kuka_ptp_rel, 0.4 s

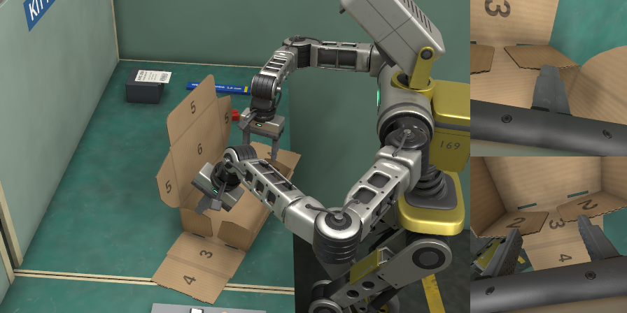R joints 84 10 -82 94 -95 97 6, 395 27 101, 0 0 -100, 98 -22 0, 70. L joints 79 67 -81 111 70 -67 -56, 498 281 97, 46 -10 -88, 86 -20 47, 0. Torso joints 349. Base. Camera 237 1261 1028, 14 -78 -60, -98 -20 3

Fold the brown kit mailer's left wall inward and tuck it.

R: PTP_REL {A1 -1.16, A2 0.08, A3 -1.19, A4 -1.54, A5 -1.61, A6 -1.63, A7 -1.68}
R: GRIP(60.2)
L: PTP_REL {A1 -0.02, A2 -0.18, A3 -0.02, A4 -0.34, A5 0.10, A6 0.02, A7 -0.18}
